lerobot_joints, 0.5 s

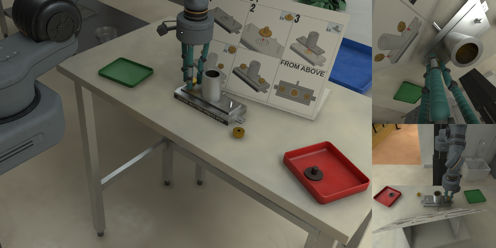R joints -14 20 50 93 -11 43 -15, 620 -10 52, 0 0 -100, -6 -100 0, 29. Torso joints 867. Base. Camera -226 -688 722, 61 50 -61, 66 -75 4
{"j1.pos": -13.8, "j2.pos": 20.4, "j3.pos": 50.1, "j4.pos": 92.9, "j5.pos": -11.0, "j6.pos": 43.2, "j7.pos": -14.5, "grip.pos": 23, "t1.pos": 867.2, "forward.pos": 0.0, "left.pos": 0.0, "turn_left.pos": 0.0}

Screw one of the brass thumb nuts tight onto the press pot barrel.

{"j1.pos": -22.0, "j2.pos": 31.4, "j3.pos": 51.8, "j4.pos": 89.0, "j5.pos": -11.6, "j6.pos": 45.7, "j7.pos": 49.4, "grip.pos": 0, "t1.pos": 867.1, "forward.pos": 0.0, "left.pos": 0.0, "turn_left.pos": 0.0}
